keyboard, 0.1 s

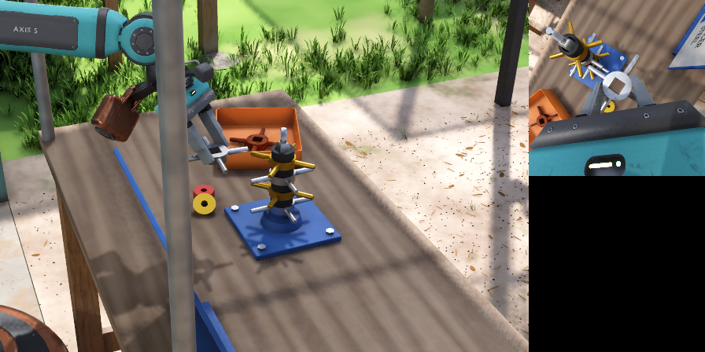R -81 767 1340, 50 84 -22, -41 0 -91, 48. Camera 951, 0 52 85, 100 -1 0

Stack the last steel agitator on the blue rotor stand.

> d16 r13 w5 x12
